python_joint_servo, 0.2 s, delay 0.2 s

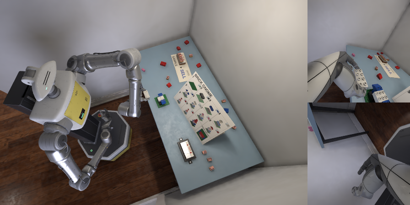R joints 6 36 -74 108 -76 33 -125, 141 90 719, -55 76 34, 21 52 -83, 26, tips 14 21 134, 16 81 135, 7 47 80, -11 44 71. L joints 112 23 -122 110 -91 99 56, 511 177 892, 72 35 -60, 45 -89 1, 39, tips 12 -13 134, 17 -88 135, 7 -49 67, -11 -46 60. Torso joints 622. Base. Camera 670 -352 1959, -8 40 -91, 99 9 -5
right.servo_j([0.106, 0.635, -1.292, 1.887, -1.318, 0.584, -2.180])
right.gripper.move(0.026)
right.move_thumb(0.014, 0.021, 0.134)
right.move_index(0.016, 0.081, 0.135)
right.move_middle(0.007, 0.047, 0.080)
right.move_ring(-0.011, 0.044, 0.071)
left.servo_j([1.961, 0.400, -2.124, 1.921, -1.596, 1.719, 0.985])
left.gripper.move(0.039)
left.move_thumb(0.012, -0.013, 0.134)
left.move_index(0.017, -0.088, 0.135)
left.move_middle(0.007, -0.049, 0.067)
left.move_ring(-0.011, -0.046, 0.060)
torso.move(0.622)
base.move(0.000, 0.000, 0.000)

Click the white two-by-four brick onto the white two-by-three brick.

right.move_middle(0.006, 0.047, 0.080)
left.servo_j([1.927, 0.408, -2.149, 1.660, -1.668, 1.682, 0.735])
left.gripper.move(0.024)
left.move_thumb(0.013, -0.030, 0.132)
left.move_index(0.017, -0.071, 0.133)
left.move_middle(0.007, -0.049, 0.068)
left.move_ring(-0.011, -0.045, 0.061)
